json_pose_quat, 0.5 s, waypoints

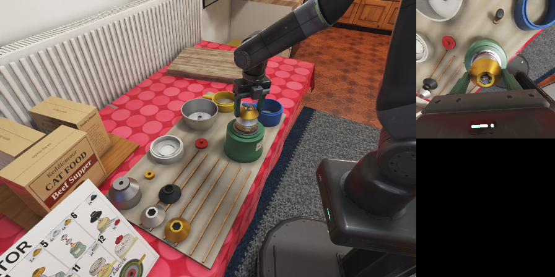R 422 -226 201, 0 0 -100, -90 -44 0, 73. Base. Camera 458 432 687, 11 -71 -69, -99 -15 0
{"arm": {"position": [0.422, -0.226, 0.201], "rotation": [0.001, -0.848, 0.531, 0.000], "gripper": 0.073}, "base": [0.000, 0.000, 0.000]}

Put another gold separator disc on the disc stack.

{"arm": {"position": [0.422, -0.226, 0.177], "rotation": [0.001, -0.848, 0.530, -0.002], "gripper": 0.064}}
